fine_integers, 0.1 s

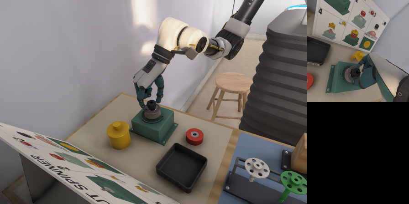R 528 -342 118, 1 1 -100, 96 -28 0, 22, tips 15 21 125, 15 73 125, 6 43 74, -10 40 66, -21 39 59. Base. Camera 861 -9 486, -57 -55 -61, -65 76 -8
52784,-34188,11807,-25107,-18782,-183,2226,1476,2090,12455,1498,7326,12510,597,4305,7362,-970,4045,6561,-2121,3900,5882,0,0,0

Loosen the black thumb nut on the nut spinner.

52792,-34250,11780,-29056,-11816,27,2263,1486,2068,12372,1486,7284,12504,589,4326,7396,-971,4044,6574,-2059,3892,5941,-6,-20,-1
